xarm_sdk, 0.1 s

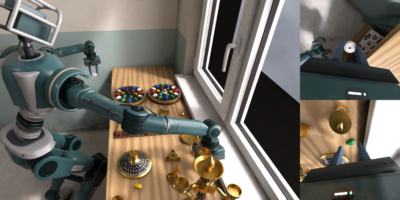R 253 -776 744, -16 -21 -97, 79 -61 0, 45. L 540 279 752, 0 0 -100, 90 -43 1, 36. Base. Camera -339 -916 1505, 65 50 -57, 61 -79 0
right.set_servo_cartesian([253.1, -775.8, 743.9, -179.9, 15.1, 52.4])
right.set_gripper_position(345)
left.set_servo_cartesian([540.0, 278.7, 751.6, 179.7, 0.0, 64.5])
left.set_gripper_position(282)
base.move(0.0, 0.0, 0.0)

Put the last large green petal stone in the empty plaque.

right.set_servo_cartesian([250.5, -780.1, 724.9, -180.0, 15.1, 52.4])
left.set_gripper_position(205)
